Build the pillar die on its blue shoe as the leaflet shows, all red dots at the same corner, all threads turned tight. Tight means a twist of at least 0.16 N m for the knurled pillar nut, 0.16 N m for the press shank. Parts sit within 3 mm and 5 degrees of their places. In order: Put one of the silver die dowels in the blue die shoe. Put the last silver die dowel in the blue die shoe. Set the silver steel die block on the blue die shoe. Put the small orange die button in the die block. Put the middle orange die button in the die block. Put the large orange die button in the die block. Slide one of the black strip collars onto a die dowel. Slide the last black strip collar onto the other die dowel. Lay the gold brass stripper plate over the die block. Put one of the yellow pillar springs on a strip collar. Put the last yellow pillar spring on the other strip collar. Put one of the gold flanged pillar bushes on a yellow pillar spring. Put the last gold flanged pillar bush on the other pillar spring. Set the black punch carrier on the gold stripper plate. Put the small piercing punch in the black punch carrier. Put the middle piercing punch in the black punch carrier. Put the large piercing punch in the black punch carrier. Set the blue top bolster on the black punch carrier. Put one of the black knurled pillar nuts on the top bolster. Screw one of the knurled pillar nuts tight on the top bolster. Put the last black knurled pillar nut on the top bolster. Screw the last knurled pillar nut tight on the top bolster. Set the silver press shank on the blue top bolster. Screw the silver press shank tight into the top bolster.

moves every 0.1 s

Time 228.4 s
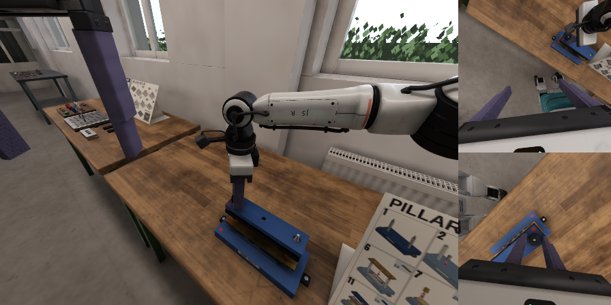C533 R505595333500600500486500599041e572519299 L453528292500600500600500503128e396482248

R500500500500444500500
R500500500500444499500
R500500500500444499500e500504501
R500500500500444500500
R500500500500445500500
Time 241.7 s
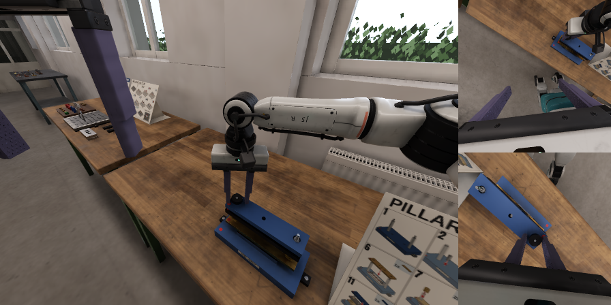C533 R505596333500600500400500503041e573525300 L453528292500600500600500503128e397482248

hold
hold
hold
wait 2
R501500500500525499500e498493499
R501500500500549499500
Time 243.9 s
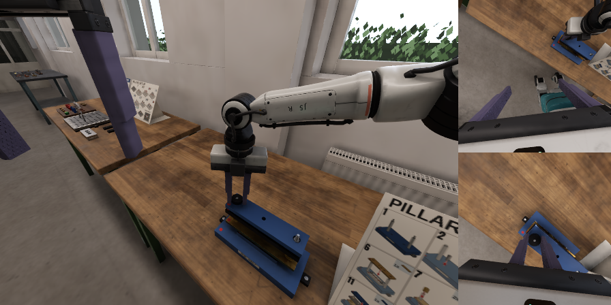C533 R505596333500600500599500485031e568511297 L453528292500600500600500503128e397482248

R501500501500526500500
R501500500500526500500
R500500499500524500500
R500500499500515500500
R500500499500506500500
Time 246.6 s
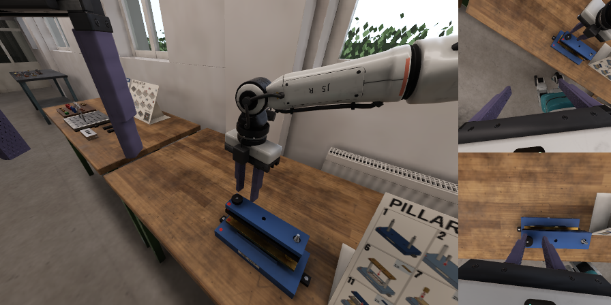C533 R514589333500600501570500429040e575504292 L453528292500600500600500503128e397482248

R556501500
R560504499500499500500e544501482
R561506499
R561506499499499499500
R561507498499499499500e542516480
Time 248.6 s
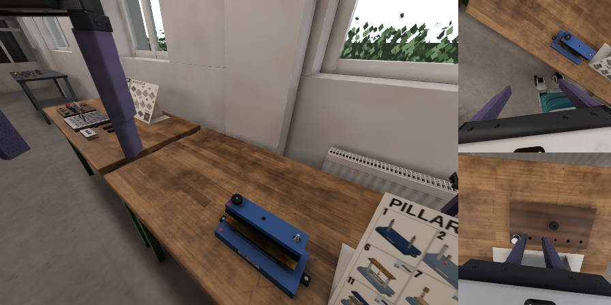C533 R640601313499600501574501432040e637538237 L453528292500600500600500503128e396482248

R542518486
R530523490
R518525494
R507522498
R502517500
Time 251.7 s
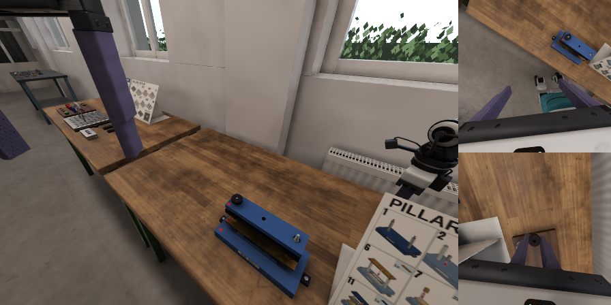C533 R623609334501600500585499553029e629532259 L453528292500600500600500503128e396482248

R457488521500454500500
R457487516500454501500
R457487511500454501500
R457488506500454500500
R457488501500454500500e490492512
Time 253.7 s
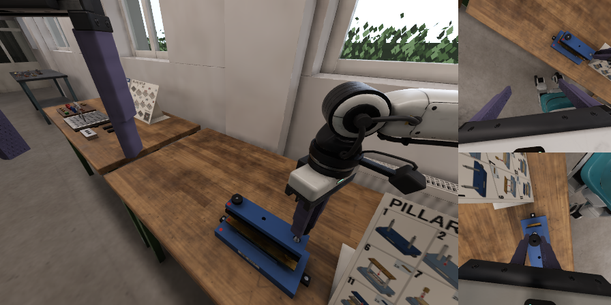C533 R539586305500600501416501446029e610518280 L453528292500600500600500503128e397482248

R499506500
R500505500
R500503500
R500502500
hold
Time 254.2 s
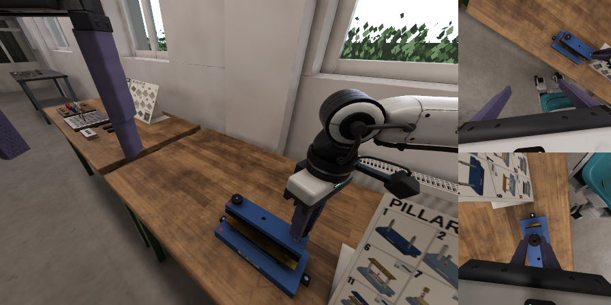C533 R539588305500600500416500446029e610519281 L453528292500600500600500503128e397482248

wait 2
R501501500
R501503500
R501505500
R500505500
R500505500
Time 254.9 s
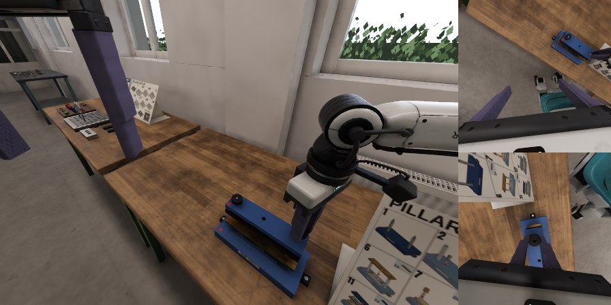C533 R539590305500600500416500446029e610520281 L453528292500600500600500503128e396482248

R500505500
R500506500
R500506500
R500506500
R500505500
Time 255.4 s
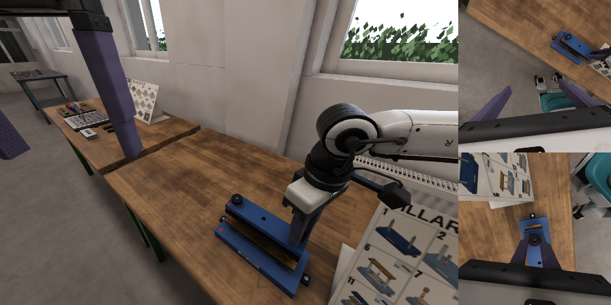C533 R539593305500600500416500446029e611522281 L453528292500600500600500503128e396482248

R500505500
hold
hold
R501501500500523500500e499495499
R500501501500548500500
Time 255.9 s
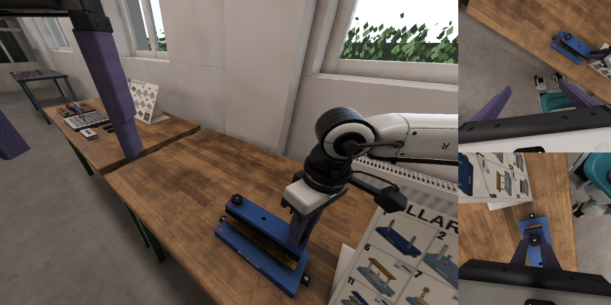C533 R539595305500600500410500457029e610522281 L453528292500600500600500503128e397482248

R500502501500557500500
R501502501500557500500e499493498
R501502501500558500500
R501502501500558500500
R501502501500558500500e499493498
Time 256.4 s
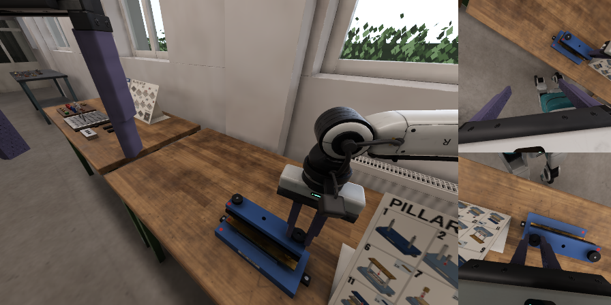C533 R539594305500600500419500559029e610518281 L453528292500600500600500503128e397482248

R502502501500558500500
R502502500500558500500
R502502500500558500500e498492498
R502502500500558500500
R502502500500558500500
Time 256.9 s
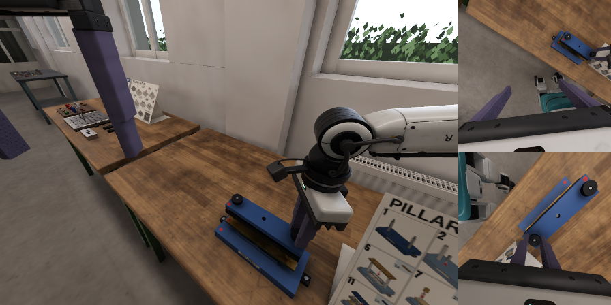C533 R539595305500600500514500599029e609514280 L453528292500600500600500503128e397482248

R502502500500558500500e498491497
R502502499500558500500
R502502499500557500500
R502502499500557500500e498490496
R502502499500558500500
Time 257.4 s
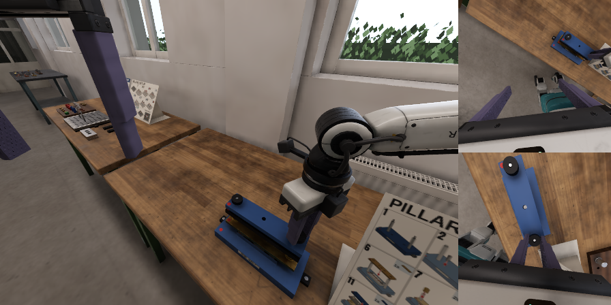C533 R539595305500600500590500544029e607509278 L453528292500600500600500503128e397482248

R501502499500558499500
R501502499500558499500
R501502499500558500500e494488496
R501502499500558500500
R500502499500558500500
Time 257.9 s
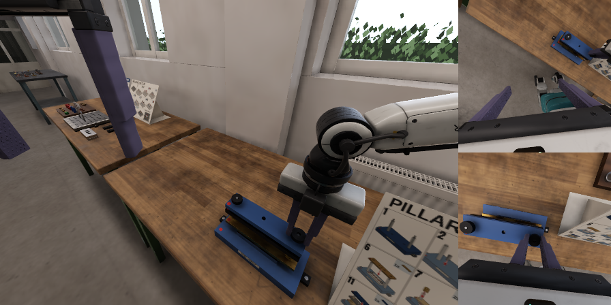C533 R539594306500600500574500433029e605503277 L453528292500600500600500503128e397482248

R500502499500558500500
R500502499500553500512e492486497
R500502499500533500500
R500502499500512500500
hold
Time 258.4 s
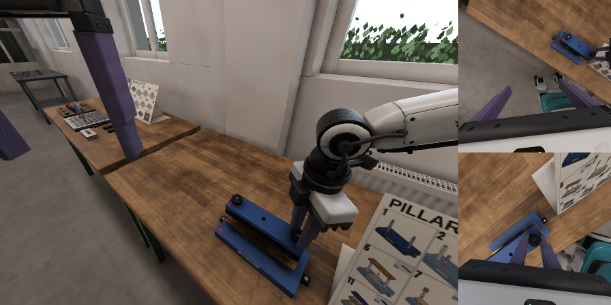C533 R539595305500600500511500401040e602499275 L453528292500600500600500503128e396482248

R500501501500500500500
hold
R500499500500496500500
R500499500500477500500
R500498500500456500500
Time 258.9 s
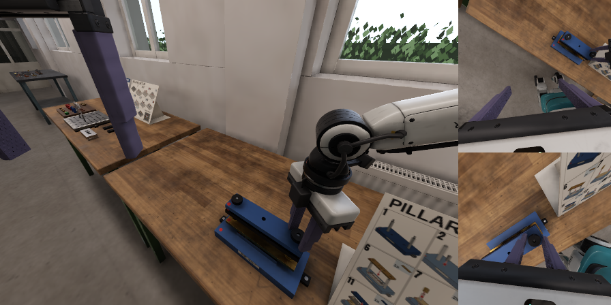C533 R539595305500600500525500403041e603500276 L453528292500600500600500503128e396482248

R500499500500446500500
R500500500500444500500e505510503
R500500500500444500500
R500500500500444500500
R500500500500444500500
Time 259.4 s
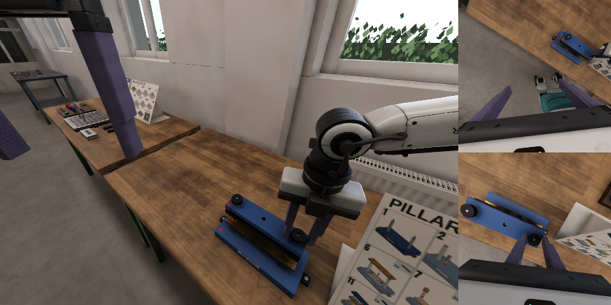C533 R539595305500600500593500463041e606506278 L453528292500600500600500503128e396482248

R500500500500444500500e503509502
R500500500500444500500
R499500500500444500500
R500500500500444500500e503507502
R500500500500444500500
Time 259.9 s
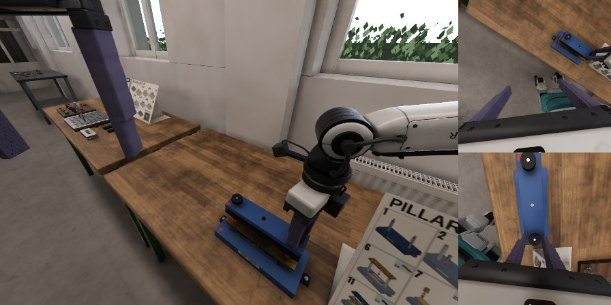C533 R539595305500600500571500570041e608511279 L453528292500600500600500503128e397482248

R500500500500444500500
R500500500500444500500
R500500500500444500500e501507502
R500501500500445500500
R500500500500445500500
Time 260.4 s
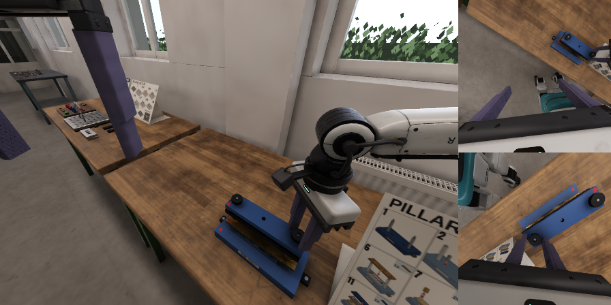C533 R539595305500600501474499597041e609516280 L453528292500600500600500503128e396482248

R500500500499444499500e500506503
R500500500500444499500
R499500500500444500500e501505501
R501500500500444500500
R501500500500444500500
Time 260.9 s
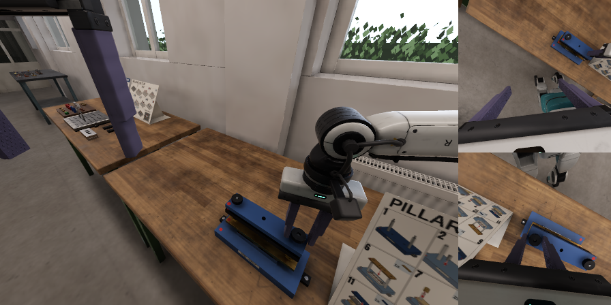C533 R539594305500600500403500525041e610520281 L453528292500600500600500503128e397482248

R500501500500444500500e500505502
R500500500500444499500
R500500500500444499500
R500500500500448500460
R500500500500468500500e500501500
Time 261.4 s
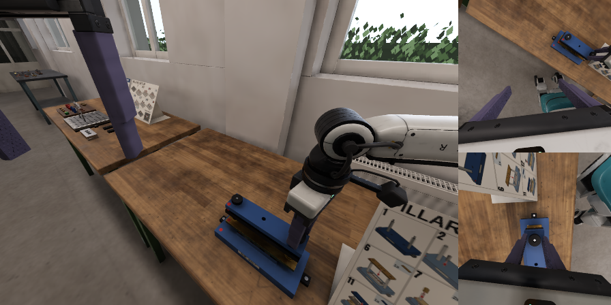C533 R539595305500600500429500429041e611524282 L453528292500600500600500503128e396482248

R500500500500488500500
hold
hold
hold
R500500501500524500500
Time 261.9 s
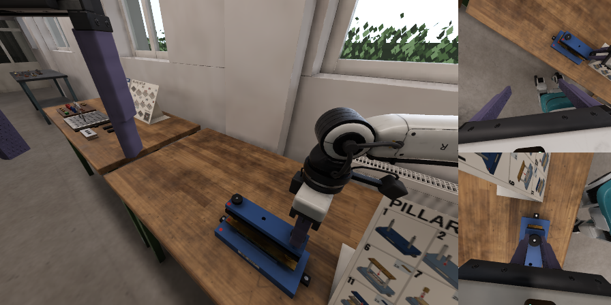C533 R539595305500600500434500425029e611523282 L453528292500600500600500503128e396482248

R500500501500548500500
R500500501500556500500e498493499
R500500501500556500500
R500500501500557500500
R501500501500557500500e499492498
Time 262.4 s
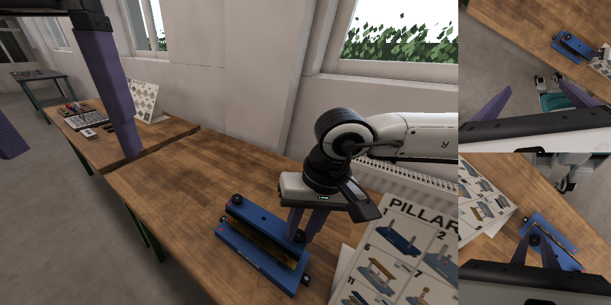C533 R539595305500600500402500519029e610521281 L453528292500600500600500503128e397482248

R501500501500557500500
R501500501500557500500
R501500501500557500500e499493498
R502500501500556500500
R502500501500556500500
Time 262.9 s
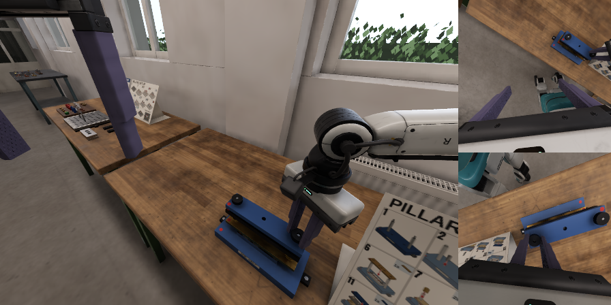C533 R539595305500600500459500591029e609517281 L453528292500600500600500503128e397482248

R502500500500557500500e498491497
R502500500500557500500
R502500500500557500500
R502500500500557500500e498491497
R502500499500557500500
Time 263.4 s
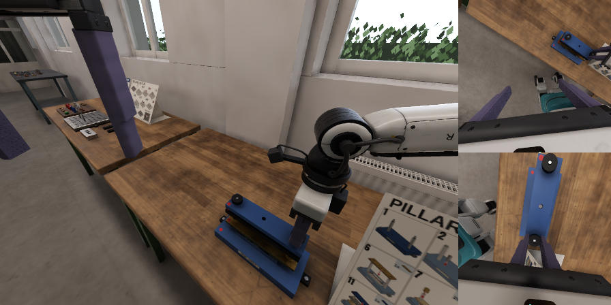C533 R539595305500600500568500574029e608512279 L453528292500600500600500503128e397482248

R502500499500557500500
R502500499500557500500e497490497
R502500499500556500500
R501500498500556500500
R501500498500557500500e495488496
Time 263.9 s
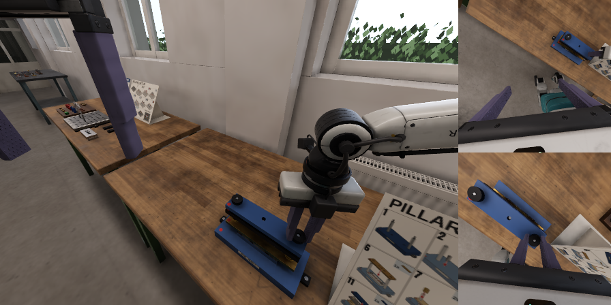C533 R539595305500600500597500477029e606508278 L453528292500600500600500503128e396482248

R501500498500557500500
R501500498500557500500
R500500499500556500500e494488496
R500500499500556500500
R500500499500553500512
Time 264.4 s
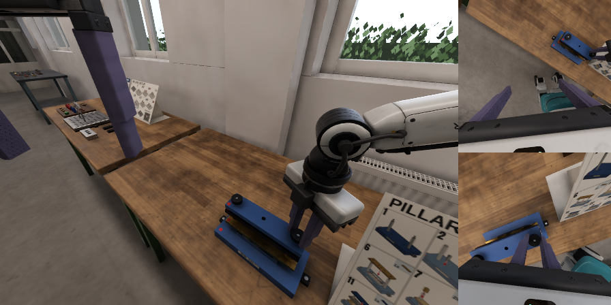C533 R539595305500600500528500404029e603501276 L453528292500600500600500503128e396482248

R500500499500533500500
hold
hold
R500500500500500500500
hold
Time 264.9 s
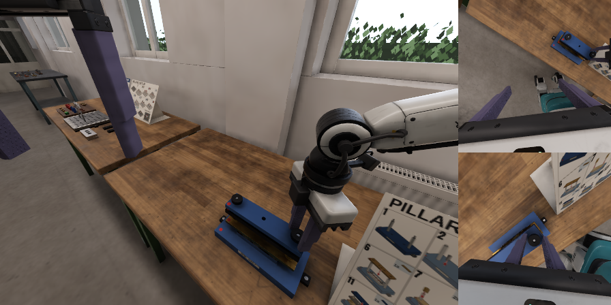C533 R539595305500600500509500400041e602500275 L453528292500600500600500503128e397482248

R500500500500496500500
R500500500500476500500
R500500500500456500500e504508503
R500500500500446500500
R500500500500444500500
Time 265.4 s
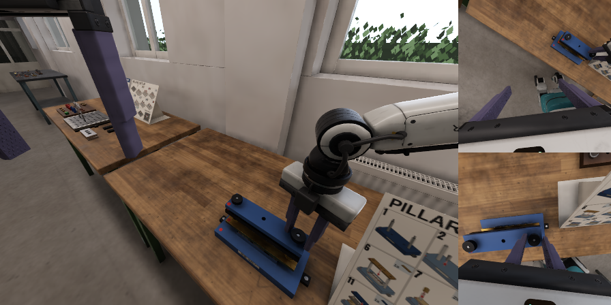C533 R539595305500600500568500427041e604503277 L453528292500600500600500503128e397482248

R500500500500444500500
R500500501500444500500e504509503
R500500500500444500500
R500500500500444500500
R500501500500444500500e504509502
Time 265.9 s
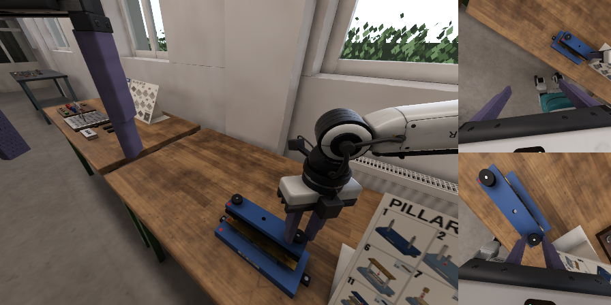C533 R539595305500600500597500524041e607509278 L453528292500600500600500503128e396482248

R500500500500444500500
R500500500500444500500
R500500500500444500500e503508502
R500500500500445500500
R500500500499444500500
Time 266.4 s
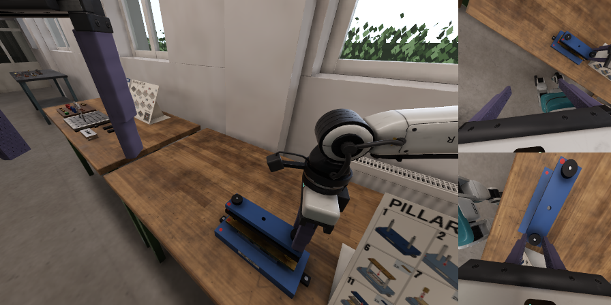C533 R539595305500600500528500596041e609514280 L453528292500600500600500503128e396482248

R500500500500444500500e500507502
R500500500500444500500
R500500500500444500500
R500500500500444500500e500506502
R500500500500444500500
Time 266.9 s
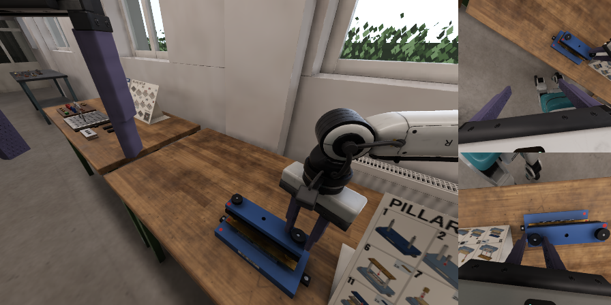C533 R539595305500600500430500571041e610518280 L453528292500600500600500503128e396482248

R500500500500444500500
R500501500500444499500e501506502
R500500500500444499500
R500500500500444500500
R500500500499445500500e501505501
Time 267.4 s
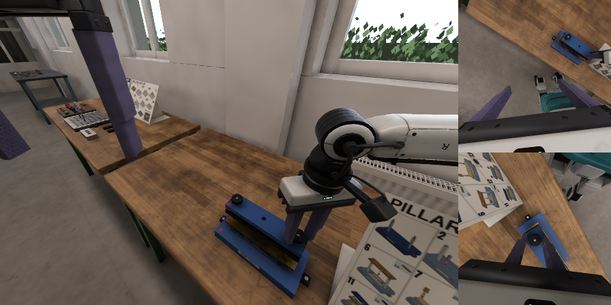C533 R539595305500600500404500474041e611522281 L453528292500600500600500503128e397482248

R500500500500445499500
R500500501500448500460
R500500500500467500500
R500500500500488500500
hold
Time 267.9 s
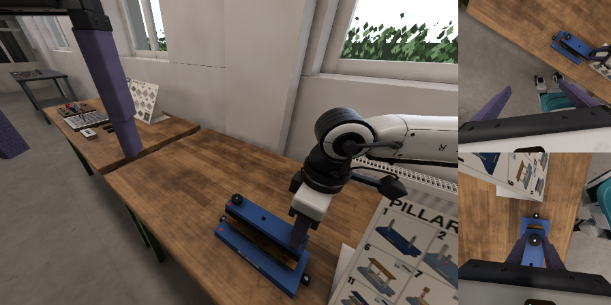C533 R539595305500600500436500423041e611524282 L453528292500600500600500503128e396482248

hold
hold
hold
hold
R500500500500524500500e499494499
R500500500500547500500
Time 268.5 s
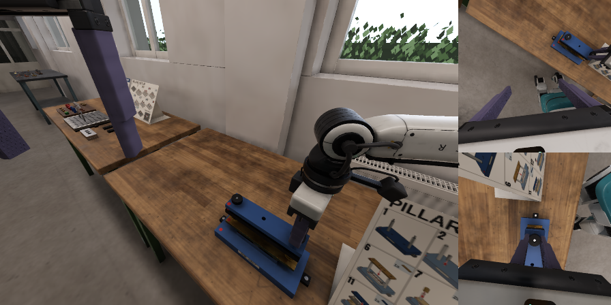C533 R539595305500600500426500433029e610523282 L453528292500600500600500503128e397482248

R501500500500555500500
R501500500500556500500e499493498
R501500500500556500500
R501500500500556500500
R501500500500556500500e499493498
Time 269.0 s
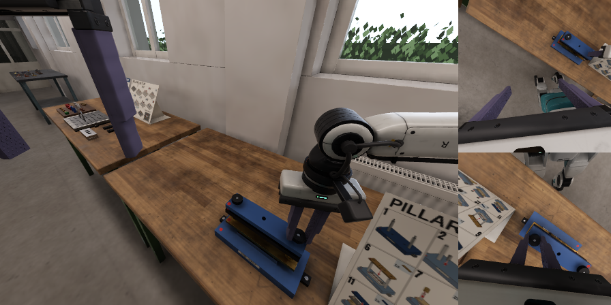C533 R539595305500600500405500531029e610520281 L453528292500600500600500503128e397482248

R501500500500556500500
R501500500500556500500
R501500500500556500500e499492498
R501500500500556500500
R502500500500556500500
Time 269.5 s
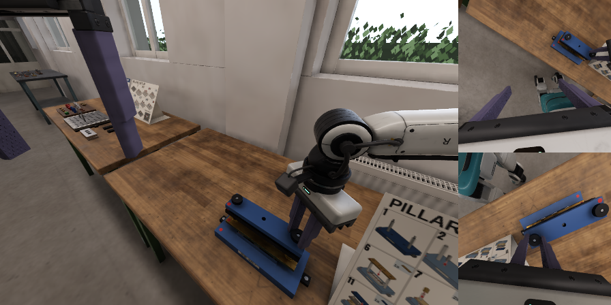C533 R539595305500600500470500595029e609516280 L453528292500600500600500503128e397482248

R502500500500556500500e498491497
R502500500500556500500
R502500500500556500500
R501500499500556500500e497491497
R501500499500556500500
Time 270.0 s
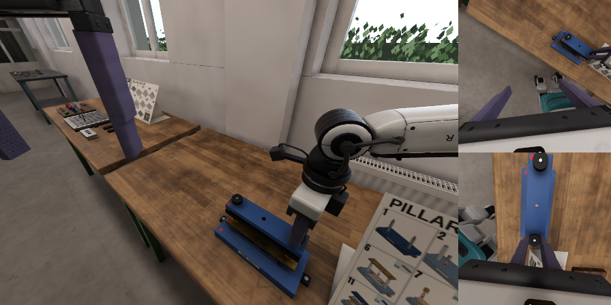C533 R539595305500600500568500573029e608512279 L453528292500600500600500503128e397482248

R501500499500556500500
R501500499500556500500e497490497
R501500499500556500500
R501500499500556500500
R501500499500556500500e495488496
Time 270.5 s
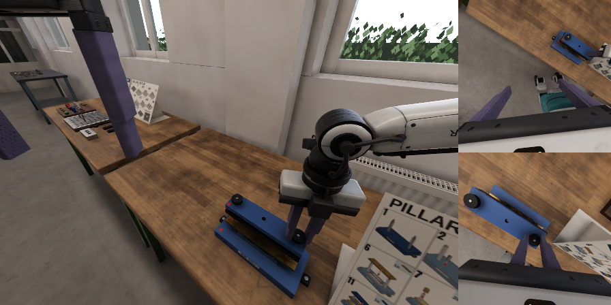C533 R539595305500600500594500467029e606507278 L453528292500600500600500503128e397482248

R501500499500556500500
R501501499500556500500
R500501499500556500500
R500500499500552500512e492487496
R500500499500532500500
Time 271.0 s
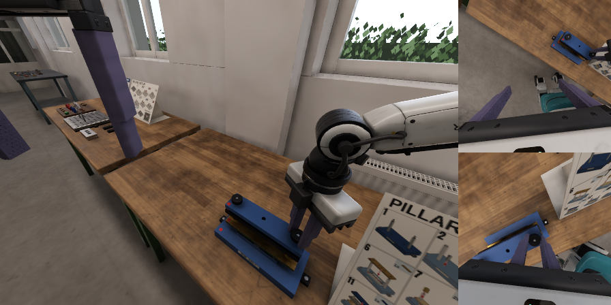C533 R539595305500600500528500404029e603500276 L453528292500600500600500503128e397482248

R500500500500511500500
R500500500500502500500
R500500500500496500500
R500500500500476500500
R500500500500455500500
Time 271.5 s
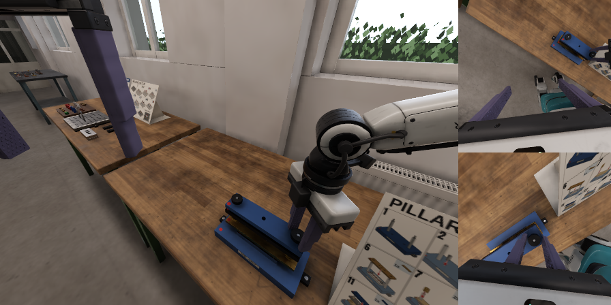C533 R539595305500600500524500403041e603501276 L453528292500600500600500503128e397482248

R500500500500446500500
R501500501500445500500e505510503
R500500500500444500500
R499500500500444500500
R500501500500444500500e504510503
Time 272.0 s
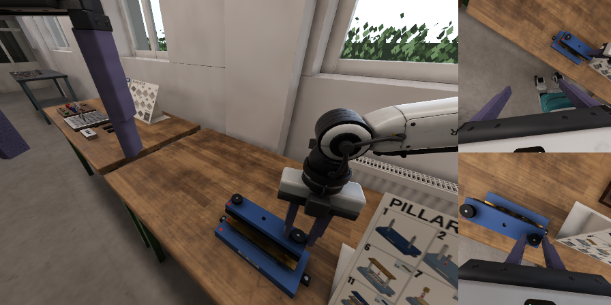C533 R539595305500600500596500472041e606507278 L453528292500600500600500503128e397482248

R500500501500444500500
R500500500500444500500
R500500500500444500500e504508502
R501500500500444500500
R500500500500444500500
